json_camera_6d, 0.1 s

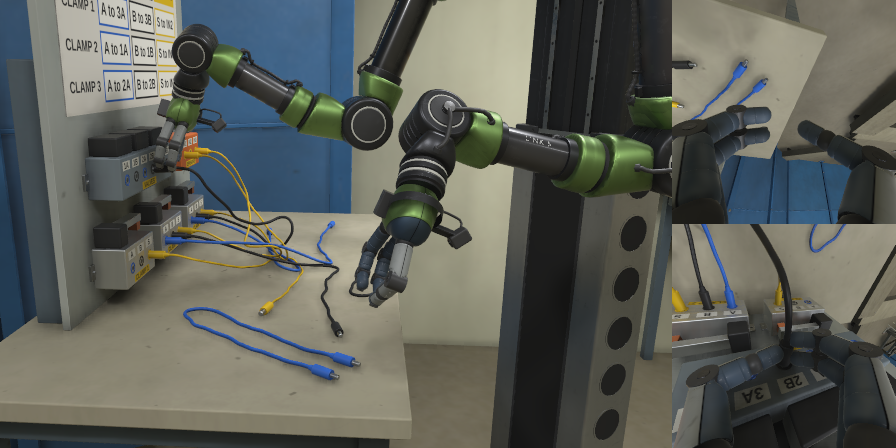R -323 -100 1127, -25 96 -13, 15 -10 -98, 5, tips 0 -9 126, 12 13 131, -12 13 132. L 43 93 739, -40 90 19, 9 25 -97, 26, tips 0 22 129, 12 -21 131, -12 -21 130. Base. Camera 405, 1 -97 -25
{"right": {"position": [-0.323, -0.100, 1.127], "rotation": [0.956, 0.268, 0.117, 0.147, -0.095, -0.985], "gripper": 0.005, "thumb": [0.000, -0.009, 0.126], "index": [0.012, 0.013, 0.131], "middle": [-0.012, 0.013, 0.132]}, "left": {"position": [0.043, 0.093, 0.739], "rotation": [0.912, 0.369, 0.180, 0.091, 0.245, -0.965], "gripper": 0.026, "thumb": [0.000, 0.022, 0.129], "index": [0.012, -0.021, 0.131], "middle": [-0.012, -0.021, 0.130]}, "base": [0.000, 0.000, 0.000]}

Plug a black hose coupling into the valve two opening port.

{"right": {"position": [-0.336, -0.102, 1.126], "rotation": [0.955, 0.274, 0.117, 0.148, -0.095, -0.984], "gripper": 0.000, "thumb": [0.000, 0.003, 0.118], "index": [0.012, -0.001, 0.123], "middle": [-0.012, -0.003, 0.123]}, "left": {"position": [0.042, 0.094, 0.739], "rotation": [0.913, 0.367, 0.179, 0.091, 0.245, -0.965], "gripper": 0.026, "thumb": [0.000, 0.022, 0.129], "index": [0.012, -0.021, 0.131], "middle": [-0.012, -0.021, 0.130]}, "base": [0.000, 0.000, 0.000]}
